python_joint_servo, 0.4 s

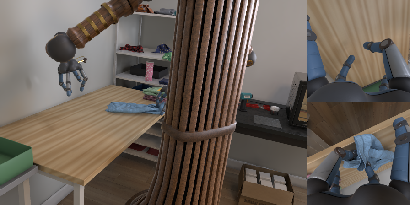R joints 91 48 -140 112 37 -46 -14, 430 -153 812, 23 41 -88, 44 77 47, 2, tips 0 -9 175, 120 0 176, 0 12 175, -116 0 177. L joints 92 53 -102 109 66 -95 81, 472 425 974, -13 -22 -97, -48 -84 26, 44, tips 0 32 179, 146 0 157, 0 -31 179, -145 0 159. Torso joints 557. Base. Camera -981 888 1427, 78 -54 -32, -54 -83 9
right.servo_j([1.594, 0.836, -2.441, 1.951, 0.641, -0.809, -0.242])
right.gripper.move(0.002)
right.move_thumb(0.000, -0.009, 0.175)
right.move_index(0.120, 0.000, 0.176)
right.move_middle(0.000, 0.012, 0.175)
right.move_ring(-0.116, 0.000, 0.177)
left.servo_j([1.611, 0.929, -1.780, 1.896, 1.157, -1.650, 1.410])
left.gripper.move(0.044)
left.move_thumb(0.000, 0.032, 0.179)
left.move_index(0.146, 0.000, 0.157)
left.move_middle(0.000, -0.031, 0.179)
left.move_ring(-0.145, 0.000, 0.159)
torso.move(0.557)
base.move(0.000, 0.000, 0.000)

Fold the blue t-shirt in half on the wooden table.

right.servo_j([1.592, 0.850, -2.428, 1.991, 0.641, -0.848, -0.223])
right.gripper.move(0.000)
right.move_thumb(0.000, 0.006, 0.165)
right.move_index(0.115, 0.000, 0.178)
right.move_middle(0.000, -0.011, 0.159)
left.move_middle(0.000, -0.032, 0.179)
left.move_ring(-0.146, 0.000, 0.158)
